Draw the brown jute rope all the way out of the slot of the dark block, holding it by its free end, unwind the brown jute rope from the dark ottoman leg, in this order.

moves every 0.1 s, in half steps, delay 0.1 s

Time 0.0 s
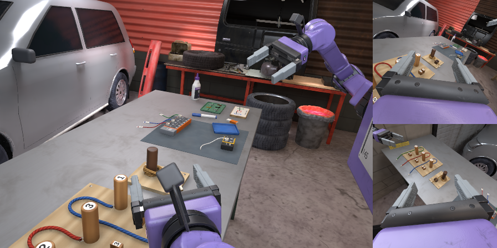C521 R560529441420550467449472582094e666539501 L500561349477507597596487524094e581552247

hold
B500500506
B500500521
L499500498 B500500539
R499500496 B500500552
L500500494 B500500555
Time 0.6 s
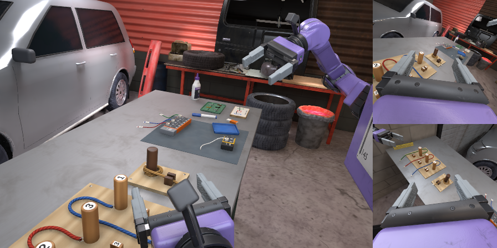C521 R555529435422550461443472578094e658539502 L502561338469507595594487531094e588552244

B500500549
B500500534
hold
L499500506
R501500504 L499500506
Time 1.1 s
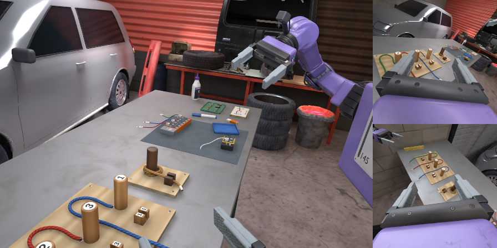C521 R547529422428550452434472570094e638539503 L507561320458507590589487543094e607552237

hold
hold
hold
hold
hold
R481502507497508496500
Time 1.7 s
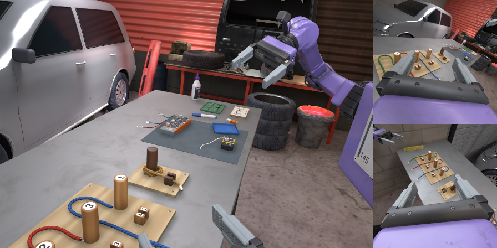C521 R547529423428550452434472570094e639539503 L506561321458507590590487543094e606552237

R460506513497518492500
R440518517494530489500
R432530516494538489500
R431544512494542487500
R436556507494542487500
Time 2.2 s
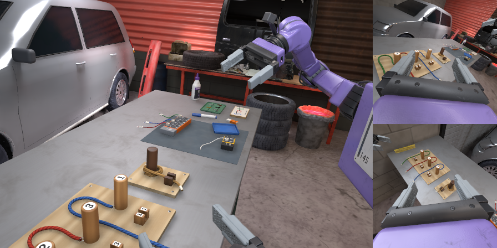C521 R538532426424553462445478580094e631537502 L506561321458507590590487543094e606552237

R445568499491542485500
R450578494491542485500
R457586489493544485500
R461592485494544487460
R468598481494544487460e418506470
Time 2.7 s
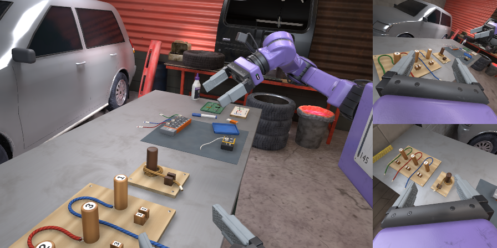C521 R525547426422561484472489595094e615535500 L506561321458507590590487543094e606552237

R472602479494542487460
R476608478493542485478
R480608477491542485500
R484608478491542485500
R487604482493542485500
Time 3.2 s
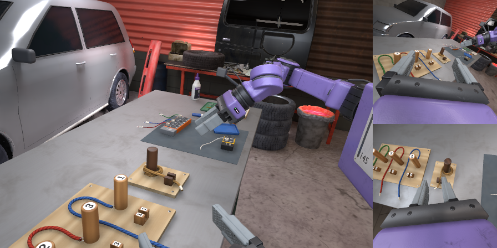C521 R518571421428569506505496600034e597537491 L506561321458507590590487543094e606552237

R487600486493542485500
R488596488493542485500
R491590493492542487500e451536454
R491582497494540487500
R492566501494534489500
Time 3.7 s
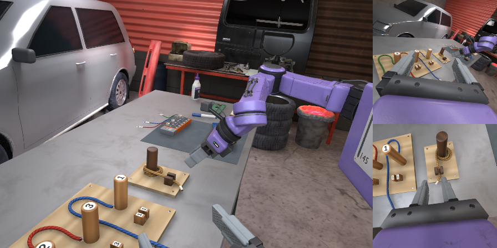C521 R514594418442578524538500592034e582542480 L506561321458507590590487543094e606552237

R494546503494524491500
R496524503497514494500
hold
hold
hold
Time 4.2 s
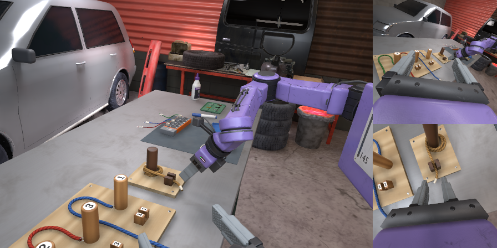C521 R513604418452582531554500584034e578547475 L506561321458507590590487543094e606552237

R493512505
R484528511
R476544516
R476548516500498500500
R480542514
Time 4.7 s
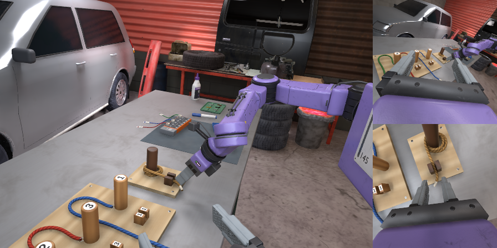C521 R510609420452582531554500584034e578549474 L506561321458507590590487543094e606552237

R486534511
R491522508
R495514505
R496506503
hold
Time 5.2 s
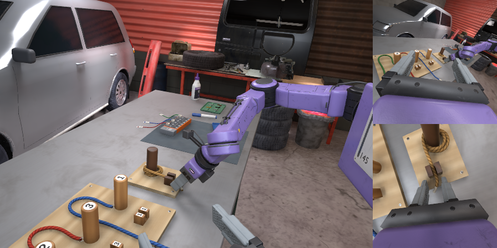C521 R507616422452582531553500585034e578553474 L506561321458507590590487543094e606552237

hold
R500500500498500502466
hold
R500500500500500500500
hold
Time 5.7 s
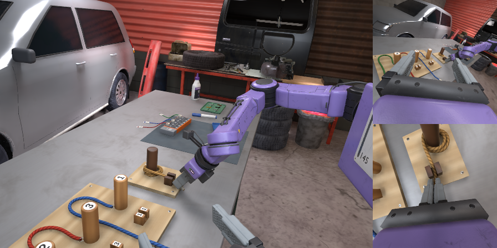C521 R507616422451582530553501585006e578553475 L506561321458507590590487543094e606552237

hold
hold
hold
R500480500500494500500
R498460500500488500500
R492442501500478502500
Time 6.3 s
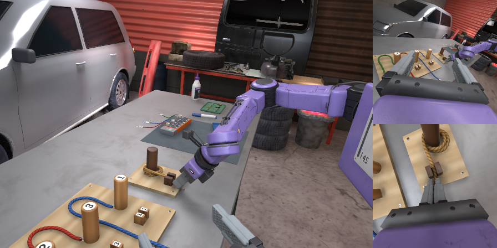C521 R507615422451582530553500585006e578553475 L506561321458507590590487543094e606552237

R486436502500470502500
R479434506500462502500
R475436508500462502500
R470444511500470502500
R470454513498480502500
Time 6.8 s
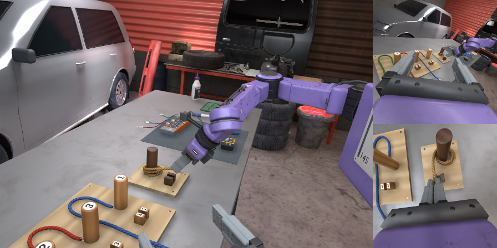C521 R503600423444581517528500596006e584546482 L506561321458507590590487543094e606552237

R477472510
R490486504
hold
hold
hold
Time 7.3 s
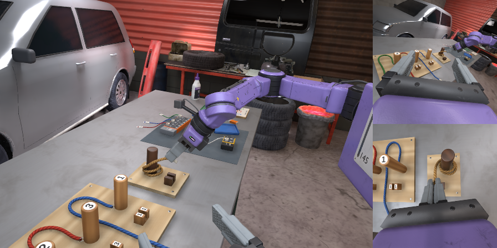C521 R500595425442581513522501597006e584545482 L506561321458507590590487543094e606552237

R480492481502498500500
R455484463502496502500e465500461
R422476451501496504500e449502440
R399474455501496508500
R380478476502498510500
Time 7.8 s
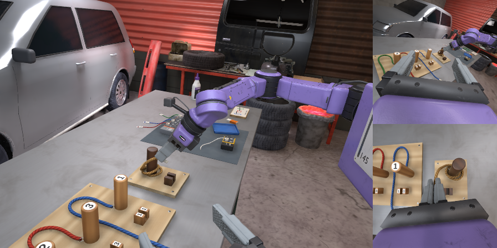C521 R490592419441580513521500598006e579545476 L506561321458507590590487543094e606552237

R375484504502500512500
R379490539500504512500
R390494568500506512500
R411498595502510512500
R434500611502510510500
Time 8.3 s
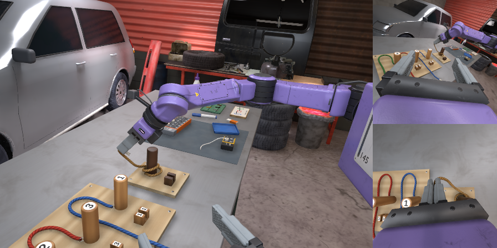C521 R463589424436576515523500597006e570546462 L506561321458507590589487543094e606552237

R461500625501512506500
R487498632501512504500
R515500633500512502500
R539502629500512498500e548508575
R561506617499512496500
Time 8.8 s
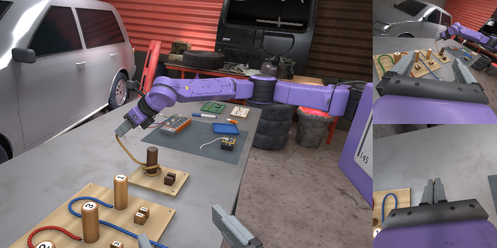C521 R458589453435573521532500595006e572548467 L506561321458507590590487543094e606552237

R577508606499510494500
R597508589499510492500
R610508570496510490500
R622508546496508489500
R630510522496506489500
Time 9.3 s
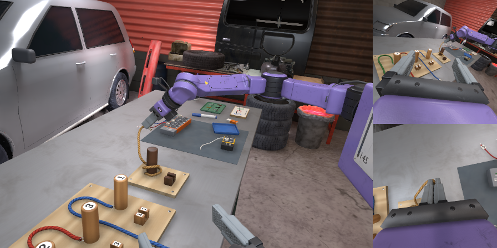C521 R479591474440576525539500592006e589548486 L506561321458507591590487543094e606552237

R631508495496504489500
R629508473496502490500
R621506450497498492500
R612506432497496492500
R599506414497494492500e534502510
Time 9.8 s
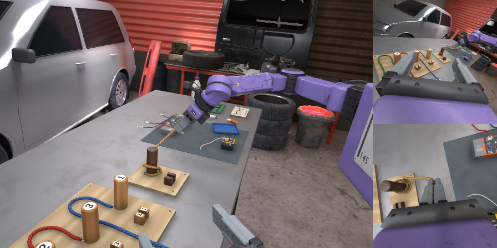C521 R508592470445580524540500592006e609546498 L506561321458507591590487542094e606552237

R586506398499490492500e511504504
R567506385499488494500
R549504376499484496500
R528502369499482496500
R509502366500482498500
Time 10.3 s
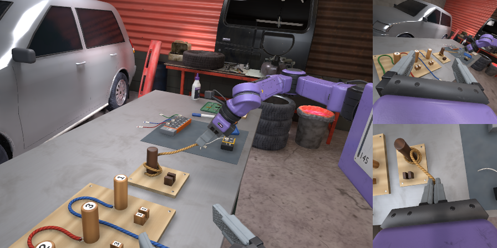C521 R524593445446582518532500595006e611546499 L506561321458507590590487543094e606552237

R487502366500482500500
R467500372500482502500e399506434
R446496379498482502500
R428494391499486504500
R410490404499488506500
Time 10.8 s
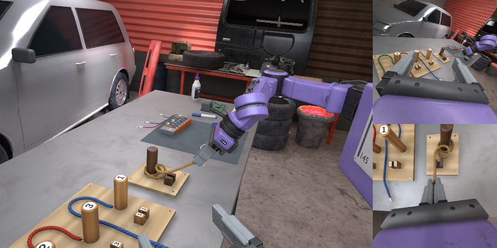C521 R518593416445583511518500598006e589546486 L506561321458507590590487543094e606552237

R396488419499492506500
R384486439499494506500
R377486459499498508500
R371486482500500510500
R368488501500502512500
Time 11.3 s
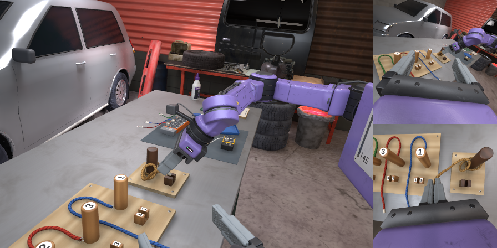C521 R493591400441580509514500599006e573546467 L506561321458507590590487543094e606552237

R370490523500504512500
R373492542502506514500e481520449
R383494565502506512500
R397498585502508512500
R417500606501510508500
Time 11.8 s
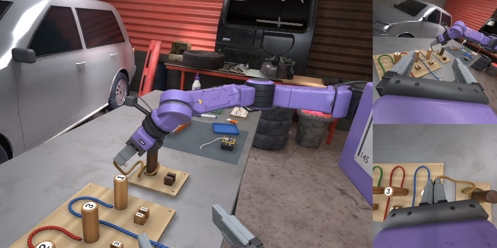C521 R464589408436576512518500598006e566549453 L506561321458507590589487543094e606551237

R434498619501512506500
R458498631501512504500
R479500636501512504500
R502500640500512502500
R520500637500512500500
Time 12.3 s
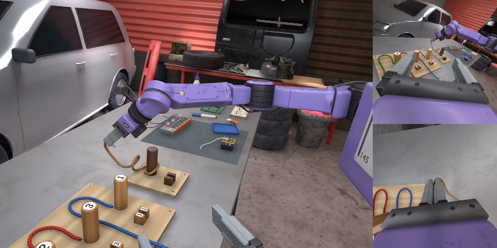C521 R453589435434573518526500596006e567550455 L506561321458507590590487543094e606551237

R537500632500512498500
R550504625500512498500e552508586
R563506617499512496500
R576506609497510494500
R590504596497510494500
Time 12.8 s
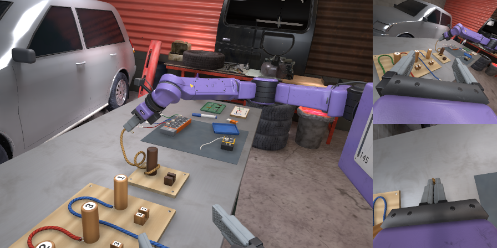C521 R464589464437574524535500594006e577551473 L506561321458507590590487543094e606552237

R604506581497510492500
R618506559496510490500
R626506537496508489500
R630504510496504489500
R630504487496502489500
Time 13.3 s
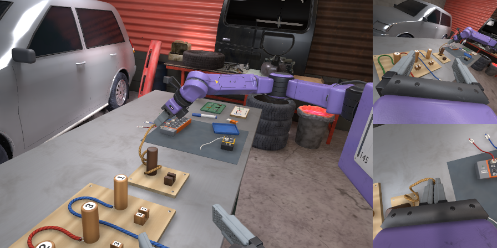C521 R489590479443578526542500591006e597549492 L506561321458507591590487543094e606552237

R625502462496500490500e577496533
R618500443497500492500
R606500423497496492500
R596498410497492494500
R579498395499490494500
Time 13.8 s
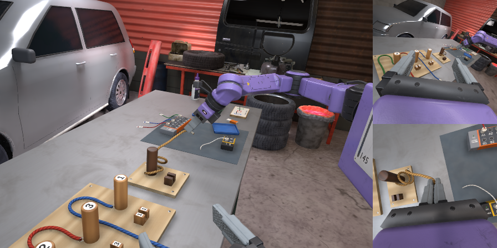C521 R516591468447581523541500591006e615547500 L506561321458507591590487542094e606552237

R566498387499488494500
R544498393499486494500
R527498412499488496500
R513498445498492498500
hold
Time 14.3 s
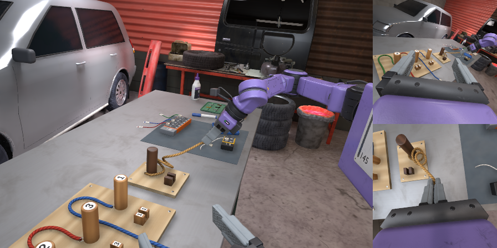C521 R528590445447583518532500595006e612546499 L506561321458507590590487543094e606552237

hold
hold
hold
R503496471500496498500
R504492442500494498500e458504483
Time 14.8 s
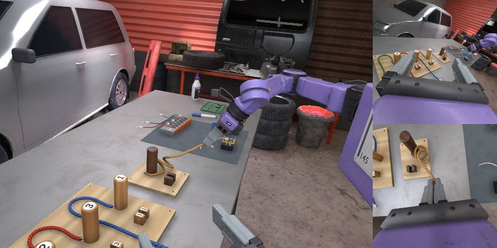C521 R529590443447583517531501595006e611546499 L506561321458507590590487543094e606552237

R503488410502494498500e428502470
R497488393500496500500e411498455
R486488385e398492437
R475488382500502500500e393488423
R464490387500508500500e395488409
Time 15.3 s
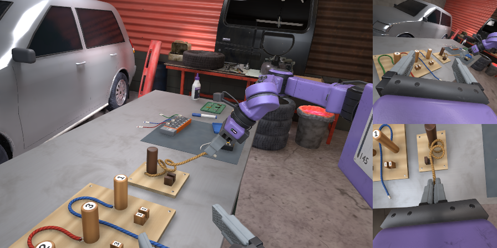C521 R527588422448584515528500596006e595546491 L506561321458507590590487543094e606552237

R454494390500514502500
R445496396498518502500
R436496402498520502500
R427498409498522502500
R418498417500522502500
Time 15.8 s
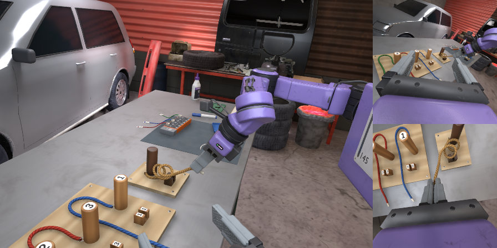C521 R515586397450584522540500592006e572543467 L506561321458507590590487543094e606552237

R410498426501524504500
R404500438501524504500
R402514464501524506500
R406532496501522506500
R425558533501520504500
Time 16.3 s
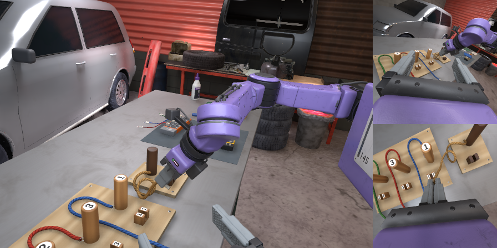C521 R494588383454583533558500582006e563542439 L506561321458507590590487543094e606552237

R446578560501518504500
R467590579500514502500
R478588583500510500500
R489580565500506500500
R495570541500504500500
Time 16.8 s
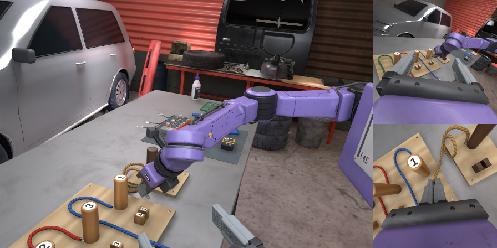C521 R484606397457582538567500574006e563552437 L506561321458507590590487543094e606552237

R499552518
R499536508
R501518504
hold
hold
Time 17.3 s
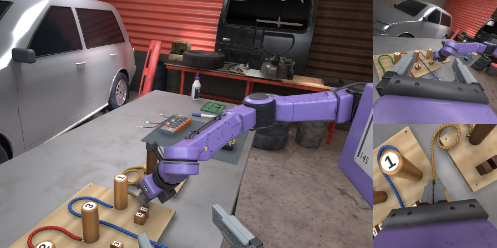C521 R484615401458582539568500573006e564558439 L506561321458507590590487543094e606552237

hold
hold
R500500500500500500513
hold
hold
hold
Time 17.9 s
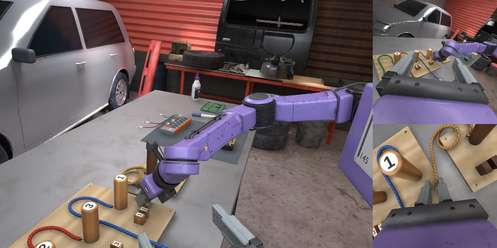C521 R484615401458582539568500573019e564558439 L506561321458507590590487543094e606552237

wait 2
R500490500
R502476498e498494500
R505452495
R510426490
R519404482
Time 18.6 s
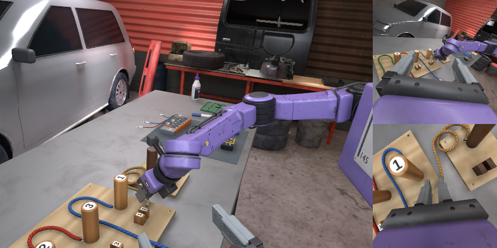C521 R484610400458582539568500573019e564557440 L506561321458507590590487543094e606552237

R530394474
R535400469500502500540
R532418472500502500540
R525446479500502498540
R512474490500500498540
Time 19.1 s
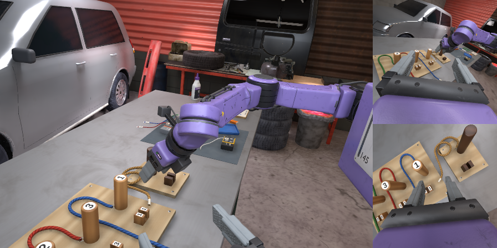C521 R491588394457582539568501573060e563544441 L506561321458507590590487543094e606552237

R504492497500500498533
hold
hold
hold
hold
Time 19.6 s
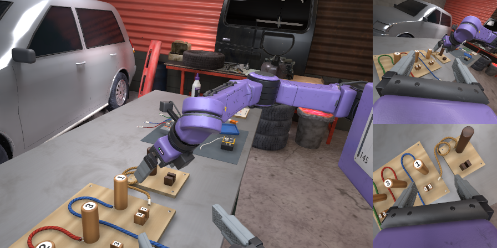C521 R492586393458582539568500573094e563541440 L506561321458507590590487543094e606552237

hold
hold
hold
hold
hold
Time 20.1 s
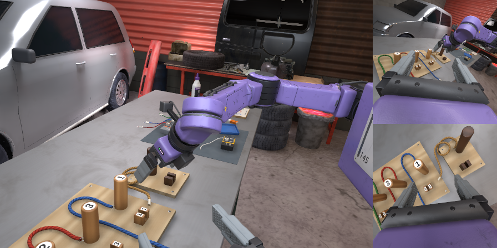C521 R492586393458582539568500573094e563541440 L506561321458507590590487543094e606552237

done
